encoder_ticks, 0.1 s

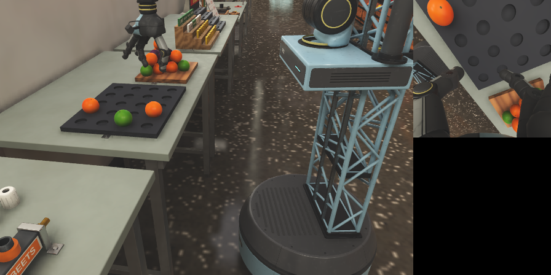R joints -2 28 -10 114 7 39 28, 648 -62 974, 1 0 -100, 77 -64 1, 69, tips 0 -47 176, 30 125 157, 0 45 178, -30 124 157. Torso joints 519. Camera 448 1068 1318, 1 -86 -51, -100 0 -2
2028,2362,1939,3345,2126,2487,2367,69,0,-47,176,30,125,157,0,45,178,-30,124,157,519

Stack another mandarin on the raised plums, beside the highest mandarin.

1964,2364,1946,3361,2129,2469,2432,68,0,-47,176,30,125,157,0,45,178,-30,125,157,519
